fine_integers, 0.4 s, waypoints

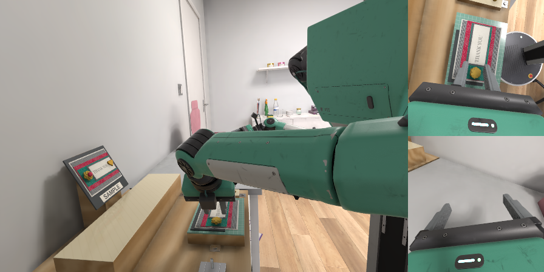R 288 -539 106, 94 -17 -28, -5 -92 38, 110. L 522 16 70, -21 -50 -84, -93 37 1, 32. Base. Camera 631 518 354, -18 -96 -19, -98 20 -7
28833,-53904,10576,22566,2676,16242,11000,52155,1603,7032,14827,-21687,4259,3190,0,0,0

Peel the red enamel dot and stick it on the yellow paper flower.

28849,-53964,10527,22560,2672,16253,11000,51226,-7545,7836,14808,-21701,4262,2689,2,9,-1
